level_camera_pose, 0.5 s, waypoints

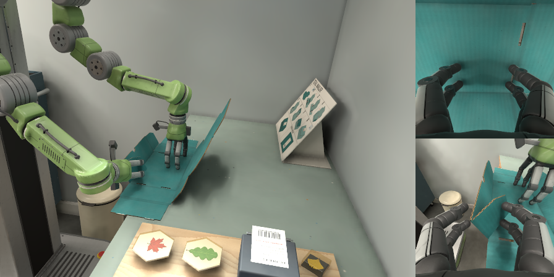R -230 520 878, 10 43 90, 99 -16 -4, 59, tips 19 -37 147, 18 38 147, -18 37 146, -18 -37 146. L -79 544 1010, 1 100 0, 17 0 99, 85, tips 18 51 146, 18 -50 147, -18 -51 147, -18 50 147. Base. Camera 1381, 3 41 91, 100 -7 0
R443630470510543590599484496059t500500500i500500500m500500500r500500500 L480636502501600500517500599085t500500500i500500500m500500500r500500500 B500500500

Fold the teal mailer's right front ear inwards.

R444631470510543590599485496058i500499500 L479639503500600499518501598091i500495501r500501501
